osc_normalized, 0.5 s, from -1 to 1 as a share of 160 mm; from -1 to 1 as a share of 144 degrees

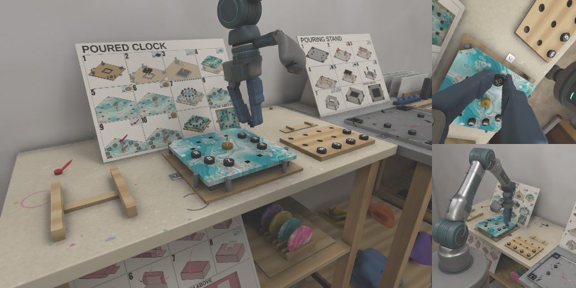R 566 -53 75, -22 1 -98, -97 7 22, 20. Base. Camera 253 497 280, 57 -72 -39, -79 -62 -2

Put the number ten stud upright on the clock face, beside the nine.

[0.401, 0.646, -0.034, 0.001, 0.002, 0.220, 1.00, 0.000, 0.000, 0.000]
